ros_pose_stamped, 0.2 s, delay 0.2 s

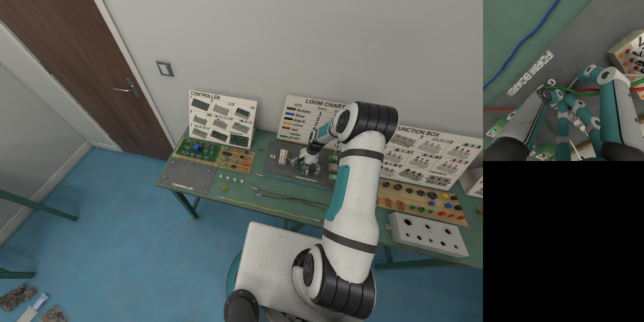R 627 -10 886, 0 0 -100, 99 -10 0, 2, tips 0 -8 147, 47 -15 146, 7 6 147, -7 7 148, -76 -25 147. Base. Camera 12 205 1760, 53 14 -83, 25 -97 0
pose: {position: {x: 0.6275, y: -0.0099, z: 0.8864}, orientation: {x: -0.742, y: -0.671, z: -0.002, w: 0.001}}
gripper: {position: 0.0022}
thumb: {thumb_x: 0.0000, thumb_y: -0.0084, thumb_z: 0.1470}
index: {index_x: 0.0469, index_y: -0.0147, index_z: 0.1464}
middle: {middle_x: 0.0066, middle_y: 0.0062, middle_z: 0.1471}
ring: {ring_x: -0.0069, ring_y: 0.0071, ring_z: 0.1475}
little: {little_x: -0.0755, little_y: -0.0247, little_z: 0.1475}
base: {forward: 0.0000, left: 0.0000, turn_left: 0.000}

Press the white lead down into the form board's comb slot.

pose: {position: {x: 0.6245, y: -0.0104, z: 0.8730}, orientation: {x: -0.710, y: -0.704, z: -0.001, w: 0.001}}
gripper: {position: 0.0004}
index: {index_x: 0.0465, index_y: -0.0148, index_z: 0.1463}
middle: {middle_x: 0.0049, middle_y: 0.0064, middle_z: 0.1473}
ring: {ring_x: -0.0050, ring_y: 0.0061, ring_z: 0.1466}
little: {little_x: -0.0783, little_y: -0.0256, little_z: 0.1474}
base: {forward: -0.0001, left: -0.0002, turn_left: 0.000}
